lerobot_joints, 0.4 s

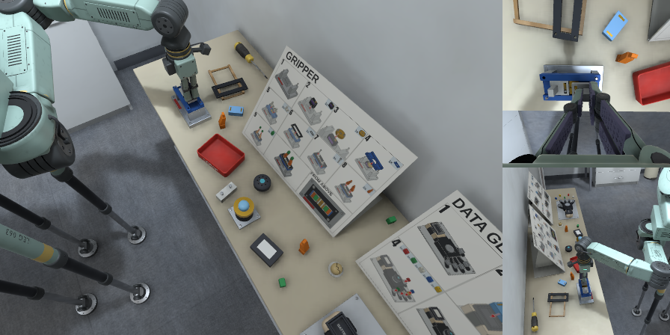R joints -96 107 81 121 70 88 -44, 563 213 108, 0 0 -100, 30 -95 0, 9. Torso joints 618. Base. Camera 593 -456 784, 12 48 -87, 97 -23 0
{"j1.pos": -96.0, "j2.pos": 107.5, "j3.pos": 80.7, "j4.pos": 121.2, "j5.pos": 70.4, "j6.pos": 88.4, "j7.pos": -44.0, "grip.pos": 8, "t1.pos": 618.3, "forward.pos": 0.0, "left.pos": 0.0, "turn_left.pos": 0.0}

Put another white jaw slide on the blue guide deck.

{"j1.pos": -95.9, "j2.pos": 107.3, "j3.pos": 81.1, "j4.pos": 121.4, "j5.pos": 70.8, "j6.pos": 88.1, "j7.pos": -44.0, "grip.pos": 0, "t1.pos": 618.1, "forward.pos": 0.0, "left.pos": 0.0, "turn_left.pos": 0.0}
